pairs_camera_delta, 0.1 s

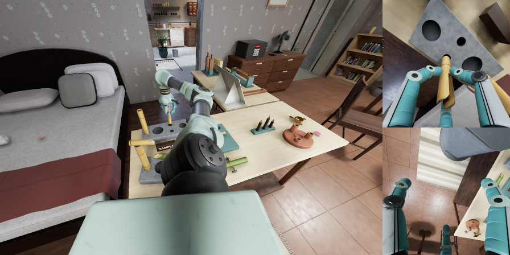R 359 174 89, 0 74 67, -7 -67 74, 142, tips 0 -82 147, 71 41 147, -71 41 147. L -152 -95 850, -1 74 68, -4 68 -74, 18, tips 0 16 146, 15 -9 145, -15 -9 146. Base. Head 86 42. Camera 641, 0 -74 -67

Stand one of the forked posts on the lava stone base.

R: position x=+0 y=+0 z=+0 rotation rx=+0.0 ry=+0.0 rz=-0.1 | L: position x=+0 y=+2 z=+1 rotation rx=-0.1 ry=-0.2 rz=+0.1 grip=-15 thumb thumb_x=+0 thumb_y=-18 thumb_z=-10 index index_x=-22 index_y=+13 index_z=-14 middle middle_x=+22 middle_y=+15 middle_z=-15 | base forward=+0 left=+0 turn_left=+0.0
